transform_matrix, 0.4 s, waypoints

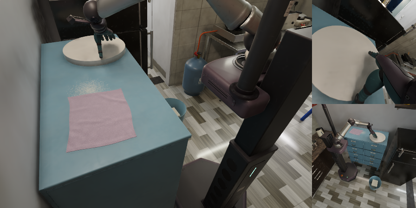R 521 484 1162, 0 0 -100, 94 -34 0, 96, tips 13 -29 115, 26 139 102, 4 148 107, -17 140 102, -37 121 88. Camera -372 610 1575, 68 -32 -66, -41 -91 2
matrix: 0.341 0.940 -0.003 0.521 0.940 -0.341 0.002 0.484 0.001 -0.003 -1.000 1.162; gripper: 0.096; thumb: 0.013 -0.029 0.115; index: 0.026 0.139 0.102; middle: 0.004 0.148 0.107; ring: -0.017 0.140 0.102; little: -0.037 0.121 0.088

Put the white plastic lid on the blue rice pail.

matrix: 0.340 0.940 -0.002 0.521 0.940 -0.340 0.002 0.471 0.002 -0.003 -1.000 1.132; thumb: 0.014 -0.030 0.115; index: 0.026 0.142 0.098; ring: -0.017 0.140 0.103; little: -0.038 0.123 0.085
